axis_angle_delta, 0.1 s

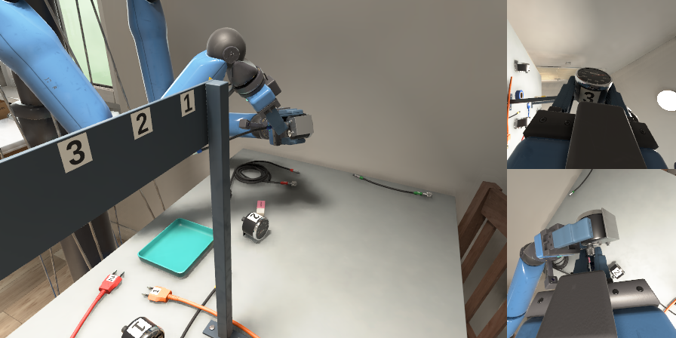R 514 65 276, 38 46 -80, 64 -75 -12, 15. L 554 84 272, 61 -71 34, -23 25 94, 56. Base. Camera 702 -648 558, -29 83 -48, 94 34 2

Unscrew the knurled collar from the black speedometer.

right position: 0.1 -0.1 -0.3; rotation: -0.78 -0.63 -0.02 23.4; gripper: 0.0
left position: 0.0 0.0 0.2; rotation: 0.19 0.98 0.08 0.2; gripper: 4.7
base: 0.0 0.0 0.0
